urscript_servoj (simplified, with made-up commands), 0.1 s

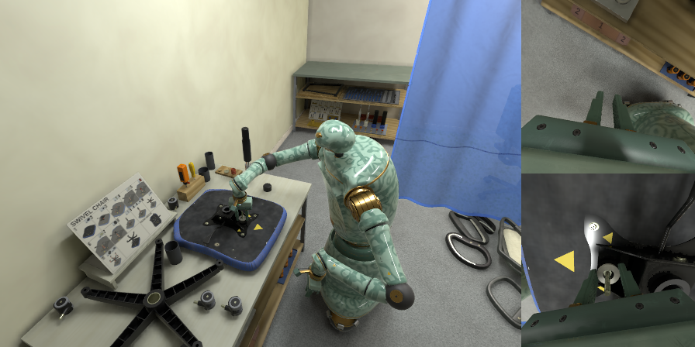R joints 93 14 -71 77 113 -123 22, 615 -60 748, 0 1 -100, 98 -19 0, 37. L joints 2 62 -21 137 60 -91 64, 364 301 601, 22 -2 -98, -25 -97 -4, 18. Torso joints 130. Base. Camera 605 1009 1745, -7 -82 -57, -99 12 -5
right: servoj([1.6151, 0.2447, -1.2443, 1.3399, 1.9649, -2.1415, 0.3769])
right: rq_move(170)
left: servoj([0.0263, 1.0784, -0.3675, 2.3991, 1.0405, -1.5961, 1.1103])
left: rq_move(213)
set_torso([0.130])
set_base([0.000, 0.000, 0.0000])

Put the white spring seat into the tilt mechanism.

right: servoj([1.5887, 0.2380, -1.2420, 1.3242, 1.9230, -2.1159, 0.3490])
right: rq_move(176)
left: servoj([0.0309, 1.0751, -0.3700, 2.3940, 1.0429, -1.5972, 1.1072])
set_base([0.000, 0.000, -0.0007])
